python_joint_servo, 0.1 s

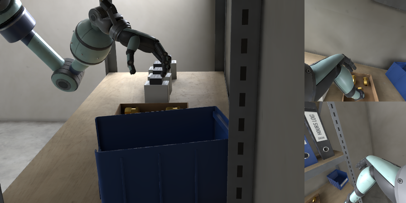R joints 95 48 -51 141 -113 86 -62, 423 -61 1345, 26 70 -66, 96 -23 14, 96, tips 15 -12 123, 21 106 124, 4 106 125, -13 107 122. L joints 0 33 32 128 30 -85 75, 487 475 1081, 63 -36 -69, -44 -89 6, 69, tips 15 -5 124, 21 -88 126, 4 -88 125, -12 -89 122. Torso joints 484. Camera 1270 -99 1335, -76 56 -33, 61 79 -5
right.servo_j([1.658, 0.831, -0.892, 2.459, -1.970, 1.509, -1.077])
right.gripper.move(0.096)
right.move_thumb(0.015, -0.012, 0.123)
right.move_index(0.021, 0.106, 0.124)
right.move_middle(0.004, 0.106, 0.125)
right.move_ring(-0.013, 0.107, 0.122)
left.servo_j([0.001, 0.580, 0.554, 2.235, 0.526, -1.480, 1.303])
left.gripper.move(0.069)
left.move_thumb(0.015, -0.005, 0.124)
left.move_index(0.021, -0.088, 0.126)
left.move_middle(0.004, -0.088, 0.125)
left.move_ring(-0.012, -0.089, 0.122)
torso.move(0.484)

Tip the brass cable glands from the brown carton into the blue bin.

right.servo_j([1.658, 0.831, -0.893, 2.459, -1.971, 1.509, -1.077])
left.servo_j([-0.038, 0.616, 0.421, 2.325, 0.315, -1.529, 1.307])
left.gripper.move(0.050)
left.move_thumb(0.015, -0.016, 0.124)
left.move_index(0.021, -0.078, 0.126)
left.move_middle(0.004, -0.077, 0.125)
left.move_ring(-0.012, -0.078, 0.122)
